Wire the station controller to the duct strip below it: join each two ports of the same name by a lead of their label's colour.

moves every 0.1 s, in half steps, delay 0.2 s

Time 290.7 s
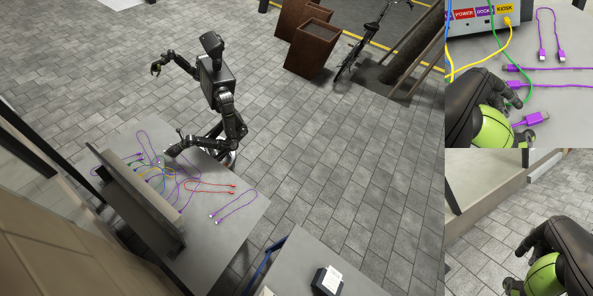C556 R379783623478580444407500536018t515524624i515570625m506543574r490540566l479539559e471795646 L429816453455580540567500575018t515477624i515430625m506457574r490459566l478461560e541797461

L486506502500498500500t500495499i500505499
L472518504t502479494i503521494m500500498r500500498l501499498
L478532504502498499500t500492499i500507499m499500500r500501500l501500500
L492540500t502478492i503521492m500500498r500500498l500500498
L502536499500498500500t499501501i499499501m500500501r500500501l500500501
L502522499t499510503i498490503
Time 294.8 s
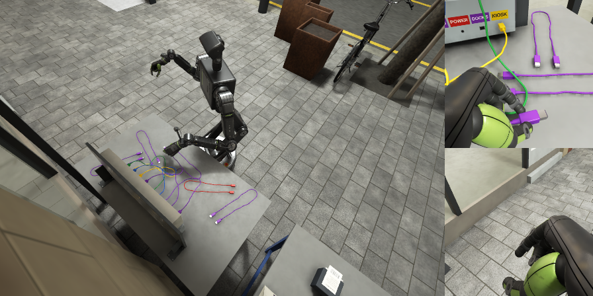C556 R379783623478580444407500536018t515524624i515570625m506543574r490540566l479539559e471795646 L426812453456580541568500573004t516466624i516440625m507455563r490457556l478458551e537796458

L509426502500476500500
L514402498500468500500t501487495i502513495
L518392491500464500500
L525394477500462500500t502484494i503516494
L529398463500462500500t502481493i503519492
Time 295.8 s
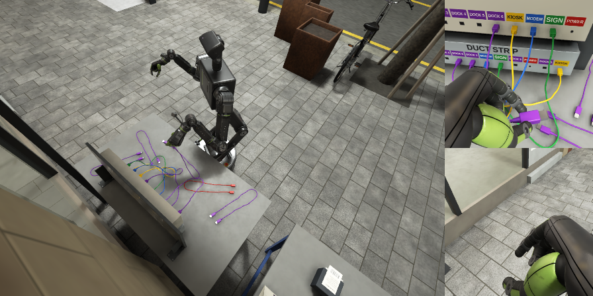C556 R379783623478580444407500536018t515524624i515570625m506543574r490540566l479539559e471795646 L437771437441580511519500598003t516466623i516441624m507455563r490457556l478458551e519793451

L545492400499462498500t502485495i503516494m500500499r500499499
L541508402500462500500t502489496i501513495
L539520402500462500500t503487496i500515494
L536530403499464498500t503483494i502518493e523498500
L532538404499464498500t502480493i503520492m500500501e518498499
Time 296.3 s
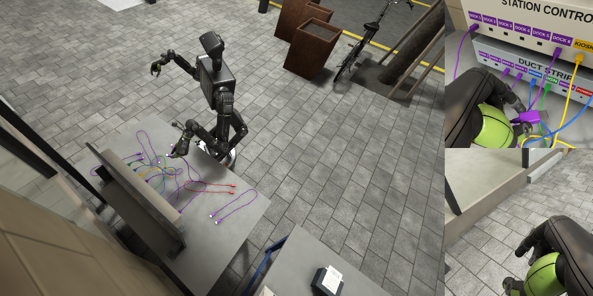C556 R379783623478580444407500536018t515524624i515570625m506543574r490540566l479539559e470795646 L448771410441580491484499599003t516466624i516441625m507455562r490457555l478458551e523790447

L528546407498462499500t502476491i503523490e511502503
L526554412498462499500t502474489i504525488e502506506
L522558413498462501500t503473488i505527487e491506505
L520564416500462500500i501527486e482504503
L515568419500462500500e473500501
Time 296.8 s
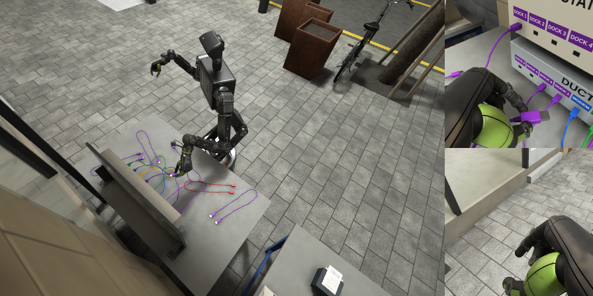C556 R379783623478580444407500536018t515524624i515570625m506543574r490540566l479539559e471795646 L456783384448580471452500588003t516465623i518441625m507455563r490457555l478458551e525790447

L511570420498462499500
L507572421498462499500
L504574424500466500500
L502570425500476500500
L501564427
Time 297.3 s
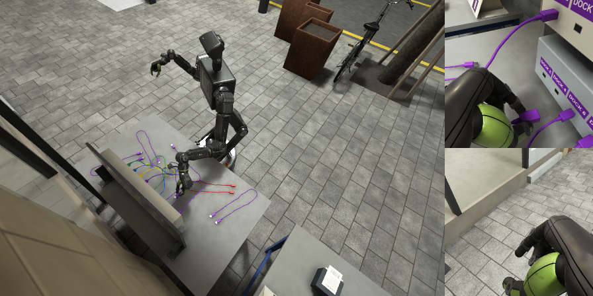C556 R379783623478580444407500536018t515524624i515570625m506543574r490540566l479539559e471795646 L459802361461580456425500566002t517465624i516441625m507455563r490457555l478458551e515789447

L501546437498498501500
L503526451
L501508473
hold
Lt502477490i504524489
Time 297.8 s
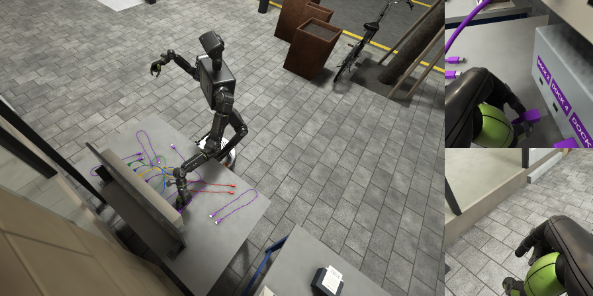C556 R379783623478580444407500536018t515524624i515570625m506543574r490540566l479539559e471795646 L460813346463580454422500562002t517465624i516441625m507455563r490457555l478458551e508784443

Lt501485495i502517494m500500499
Lt500490497i501512496
hold
L500498500498500499500
L498496494495502495500m500500501
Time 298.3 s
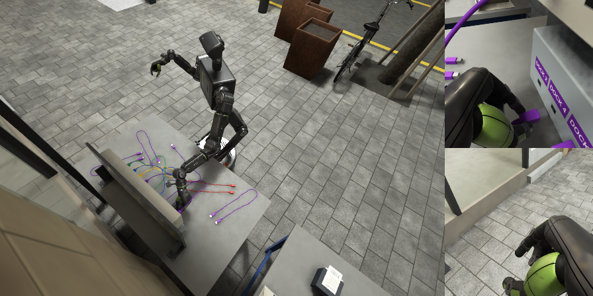C556 R379783623478580444407500536018t515524624i515570625m506543574r490540566l479539559e471795646 L460813345463580453422500563004t517467624i516441625m507455562r490457555l478458551e508783442

L496496493495504495500
L495496491497502497500
L496498495
hold
hold
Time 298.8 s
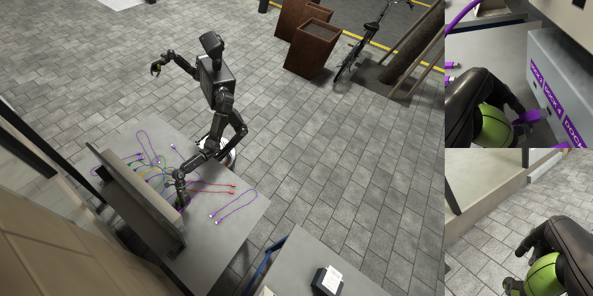C556 R379783623478580444407500536018t515524624i515570625m506543574r490540566l479539559e471795646 L459813343465580452423504563004t517467624i516441625m507455563r490457555l478458551e506782442

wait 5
L502496499500504500500
L501496496498506501500
L500496494
L498498494
L495496495
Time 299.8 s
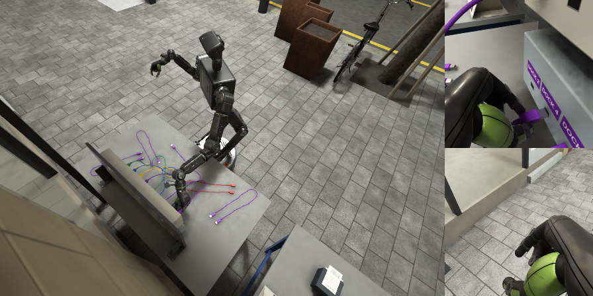C556 R379783623478580444407500536018t515524624i515570625m506543574r490540566l479539559e471795646 L458813343463580452425505565004t517467624i516441625m507455563r490457555l478458551e506782442

L494496493
L492496494501500502500
L492498494502500501500t501486495i503515494
Lt502483494i504518493
L495500497501502502500t502480492i504521491
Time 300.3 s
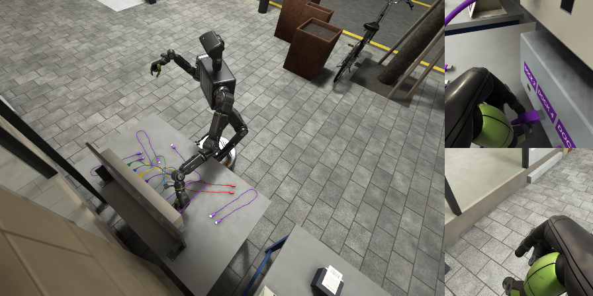C556 R379783623478580444407500536018t515524624i515570625m506543574r490540566l479539559e470795646 L458813341463580452424504565004t516467624i516441625m507455563r490457555l478458551e504780441

Lt502477491i503523489
Lt503475490i503526487
Lt503474489i503528486
Lt502480492i501523489
L501498502500500500500t501493498i502508498
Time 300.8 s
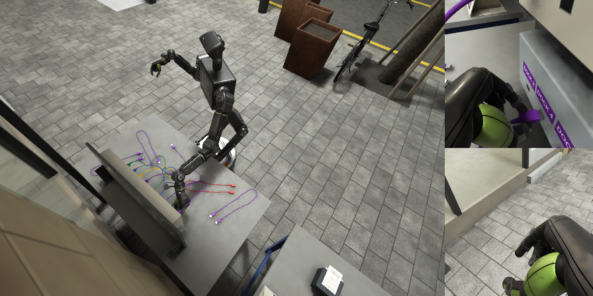C556 R379783623478580444407500536018t515524624i515570625m506543574r490540566l479539559e471795646 L457813341462580453424503565003t515466624i516441624m507455563r490457555l478458551e504779440

L504498501t501501500i503499501
L504498501t501501500i503497501
L505498503499500502500t500501500i502498500
L509500510492498508500
L512504515484498517500i501500500
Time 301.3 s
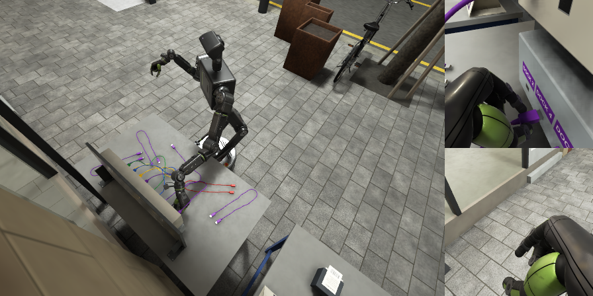C556 R379783623478580444407500536018t515524624i515570625m506543574r490540566l479539559e471795646 L457813341462580453425503566006t516468624i519439626m507455563r490457555l478458551e504780441

L514506521481496520500e548538522
L514504521482496519500i501501500e543532521
L509500512489498513500t500501500i499500500m500501503r500501502l500501501
Li497499500m500501507r500502506l501503503
Lt499502500i497498500m500502507r500502504l501502505
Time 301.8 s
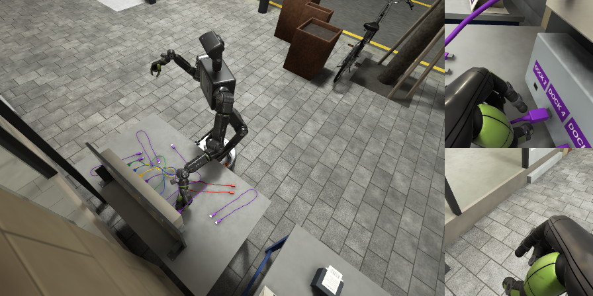C556 R379783623478580444407500536018t515524624i515570625m506543574r490540566l479539559e470795646 L460814345452566442423500563006t516468624i520438625m507455563r490457556l478459551e514788446

Lt499497500i497504500m499501509r500502509l501501508
hold
L500498500
Lt500497501i500504500
Lt500497501
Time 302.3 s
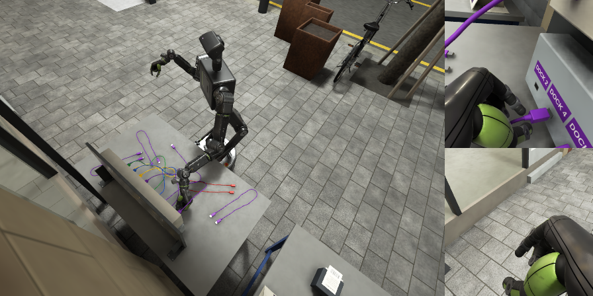C556 R379783623478580444407500536018t515524624i515570625m506543574r490540566l479539559e470795646 L460814345452566442423500563003t515467624i516441626m506457574r490460566l479461559e514788446

Lt500496500
Lt500492497i501508497m500500499r500500499l500500499
Lt500498500i500501500r500500499
L500496500t500499500r501500500
L498496499i500501500
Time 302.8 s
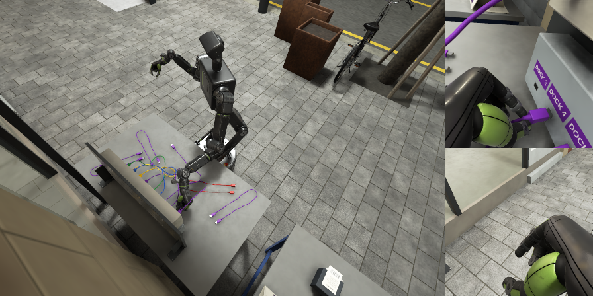C556 R379783623478580444407500536018t515524624i515570625m506543574r490540566l479539559e470795646 L459814345452566442423500563000t515463624i516445625m506457574r490460566l478461560e514788446

L492496494t501492497i502509497m500500499r500500499
L488496493t501489497i502512496m500500497r499500497l501500497
L486496494t501492498i501509497
L483496492t501495499i501507498m501500497r500500497
L481496491t501496499i501506498m501500497r500500497l500500498
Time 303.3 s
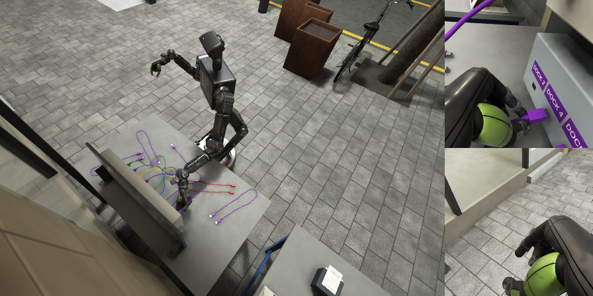C556 R379783623478580444407500536018t515524624i515570625m506543574r490540566l479539559e470795646 L459814344453566442422500563000t514462624i516444626m506457571r490460563l479461557e512787445

L481496491t501497499i501505499r500499498l500499498
Ll500499499
Lt501498500i501505499m499500500r500499500l500500501
Lt501499500m499500501r500500501
Lm500500502r500500502l500501502
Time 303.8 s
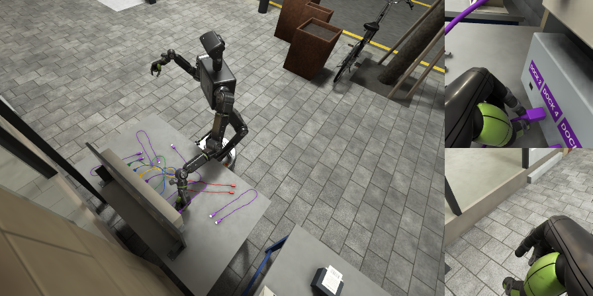C556 R380783623478580444407500536018t515524624i515570625m506543574r490540566l479539559e470795646 L457814343453566441422500562000t514461624i516442627m507457569r490459561l479460555e510786445

L483496492m500500502
L481494491i501505499m500500502r500500502
L481494491l501500501
hold
Lm500500501
hold
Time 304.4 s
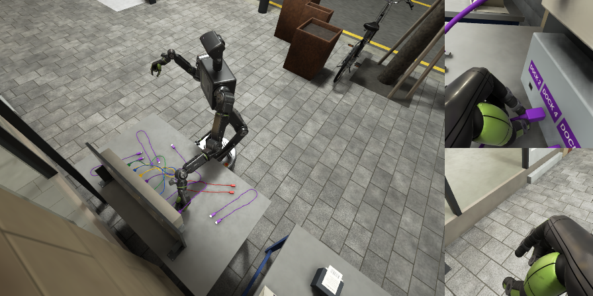C556 R380783623478580444407500536018t515524624i515570625m506543574r490540566l479539559e470795646 L457814343454567442422500562000t514461624i515441627m506457572r490459564l479461558e509786444

L483494492
L493496496t501503500i501502499m500500501r500500501l500500501
L502498499t501510500i500495499m500500502r500500502
L502498499t501515500i500490498l500500502
L501494504t500513500i500489498
L508478521i500490499
L517466541500502500500
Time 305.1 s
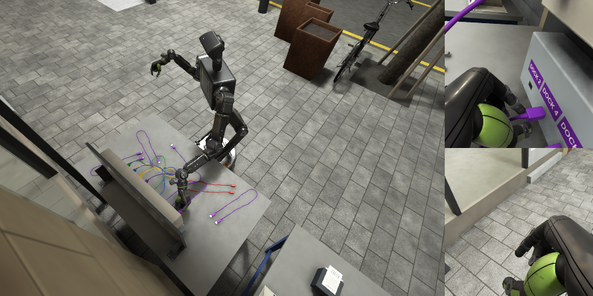C556 R379783623478580444407500536018t515524624i515570625m506543574r490540566l479539559e471795646 L457814343452566442423500563006t515469624i515438626m506457574r490460565l479461559e511787445

L517458564500514500500i499499500
L513458579502526499500e579524522
L507462587503534497500i500502500e584516518
L501466587503538497500e579508518
L497472586503538497500e573502517
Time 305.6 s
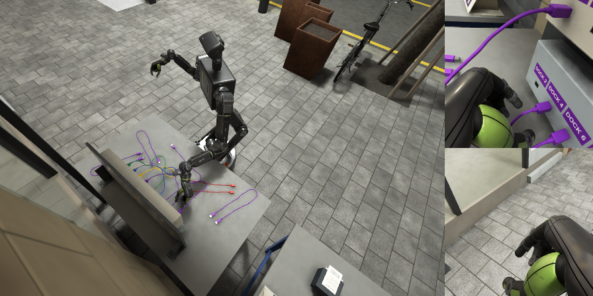C556 R379783623478580444407500536018t515524624i515570625m506543574r490540566l479539559e471795646 L460806356447566447429500570019t515477624i515429625m506457574r490459566l479461560e523792449

L493474589503538497500e568498514
L491478589503540495500
L491480588501540496500
L489480588501540498500
L487484589503538497500e549484505
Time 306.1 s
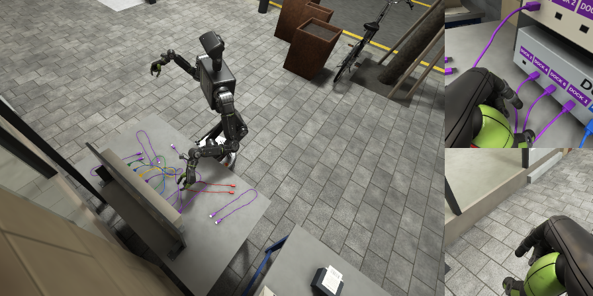C556 R379783623478580444407500536018t515524624i515570625m506543574r490540566l479539559e470795646 L458799383435570471460500592018t515477624i515430625m506457574r490459566l479461560e544792454

L485488589503538495500e544480500
L483490590501540496500e539482500
L481492588501540496500e533484499
L481494588501538496500e526482497
L481496588499538496500e522482496
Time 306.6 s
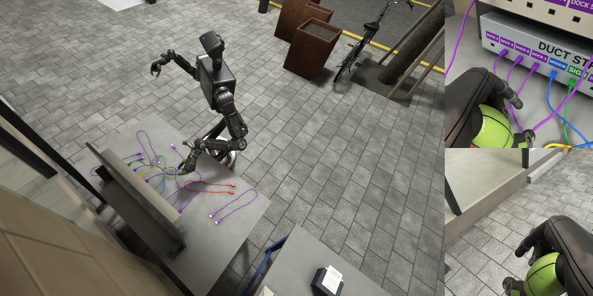C556 R379783623478580444407500536018t515524624i515570625m506543574r490540566l479539559e470795646 L454796406432573494491500600018t515477624i515430625m506457574r490459566l479461560e554789455

L479500589499538496500e519484493
L478504587501538496500
L476506587501540496500
L476512585499538496500
L474518586499538496500
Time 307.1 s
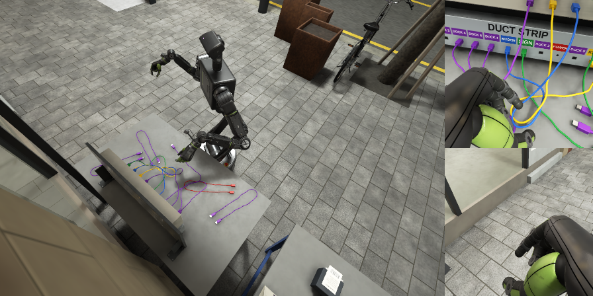C556 R379783623478580444407500536018t515524624i515570625m506543574r490540566l479539559e471795646 L449796431437576517526500597018t515477624i515430625m506457574r490459566l479461560e559785454

L473526584499538496500e489492482
L473534582497540497500
L473546574498538499500
L474554563499536498500
L480556547499530498500
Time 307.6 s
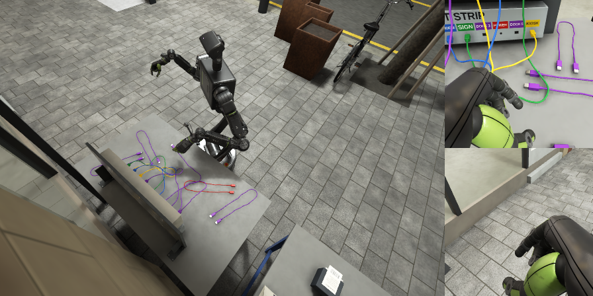C556 R379783623478580444407500536018t515524624i515570625m506543574r490540566l479539559e471795646 L442804457451579537561501579018t515477624i515430625m506457574r490459566l479461560e555784450

L485550529498522499500
L491532513499512498500
L497510503500504500500
hold
hold
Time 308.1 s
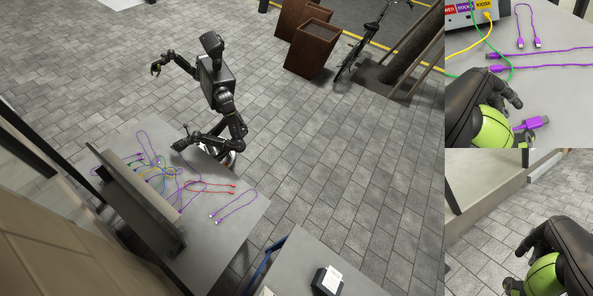C556 R379783623478580444407500536018t515524624i515570625m506543574r490540566l479539559e471795646 L438816466461580546576500565018t515477624i515430625m506457574r490459566l479461560e551785449

hold
hold
L499500498
hold
hold
L501498498
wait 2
